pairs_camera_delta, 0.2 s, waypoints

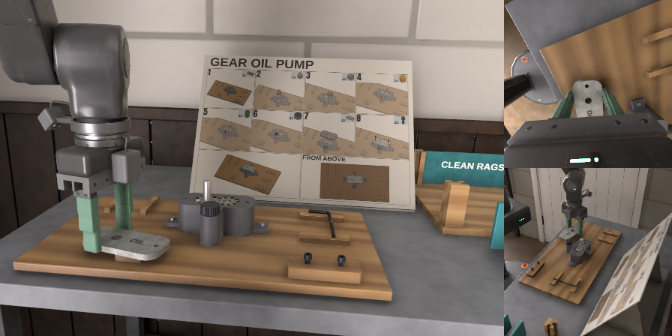R -189 85 549, -3 96 27, 35 -24 91, 53. Camera 272, 3 -96 -27

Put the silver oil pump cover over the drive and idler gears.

position x=+1 y=-12 z=-2 grip=-10
